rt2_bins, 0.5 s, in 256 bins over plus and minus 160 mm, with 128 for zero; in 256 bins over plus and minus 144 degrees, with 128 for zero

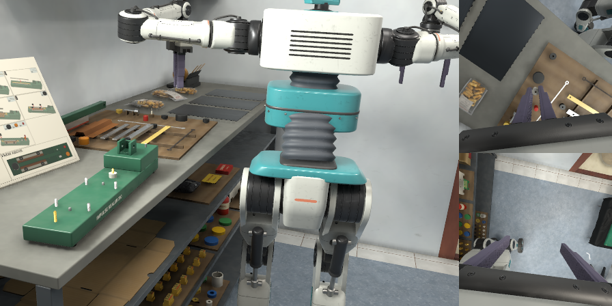R 360 -400 198, 0 0 -100, -13 -99 0, 128. L 270 468 140, -1 0 -100, -82 -58 1, 16. Base. Camera -1397 93 428, 95 10 -30, 12 -99 5

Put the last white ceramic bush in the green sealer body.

0 129 129 128 128 128 128 0 127 128 128 128 128 128 255 128 128 138
